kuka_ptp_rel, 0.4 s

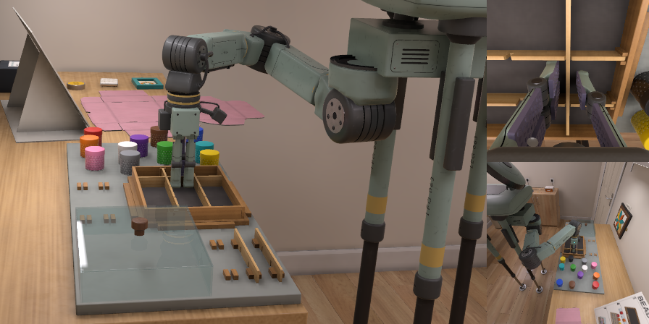R joints 78 99 -76 132 -74 94 -124, 563 -64 50, 0 0 -100, 0 -100 0, 20. Torso joints 577. Base. Camera 816 1448 576, -23 -92 -30, -97 22 6

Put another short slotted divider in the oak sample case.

PTP_REL {A1 -2.93, A2 6.16, A3 6.29, A4 -1.62, A5 8.56, A6 0.67, A7 15.32}
